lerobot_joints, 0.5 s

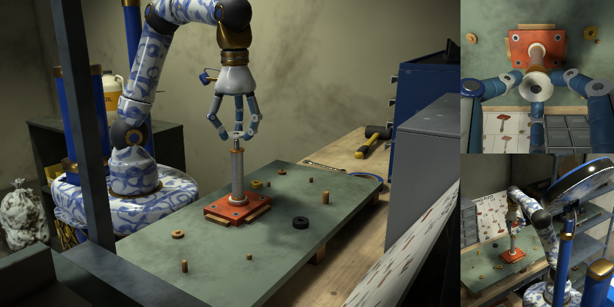R joints -65 19 -82 94 19 83 -78, 454 -6 248, 0 0 -100, 52 86 0, 38, tips 0 -28 146, 23 13 146, -23 14 145. Torso joints 528. Base. Camera 966 -675 477, -59 74 -31, 79 61 -3
{"j1.pos": -64.7, "j2.pos": 19.4, "j3.pos": -81.9, "j4.pos": 94.5, "j5.pos": 19.1, "j6.pos": 83.1, "j7.pos": -78.1, "grip.pos": 27, "thumb_x.pos": 0.0, "thumb_y.pos": -28.2, "thumb_z.pos": 145.7, "index_x.pos": 23.0, "index_y.pos": 12.9, "index_z.pos": 145.5, "middle_x.pos": -23.3, "middle_y.pos": 13.6, "middle_z.pos": 145.4, "t1.pos": 527.5, "forward.pos": 0.0, "left.pos": 0.0, "turn_left.pos": 0.0}

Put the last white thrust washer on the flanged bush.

{"j1.pos": -64.2, "j2.pos": 19.9, "j3.pos": -80.3, "j4.pos": 99.3, "j5.pos": 19.9, "j6.pos": 77.8, "j7.pos": -78.8, "grip.pos": 17, "thumb_x.pos": 0.0, "thumb_y.pos": -16.2, "thumb_z.pos": 141.4, "index_x.pos": 9.7, "index_y.pos": 4.3, "index_z.pos": 139.5, "middle_x.pos": -10.3, "middle_y.pos": 4.2, "middle_z.pos": 139.5, "t1.pos": 527.5, "forward.pos": 0.0, "left.pos": 0.0, "turn_left.pos": 0.0}
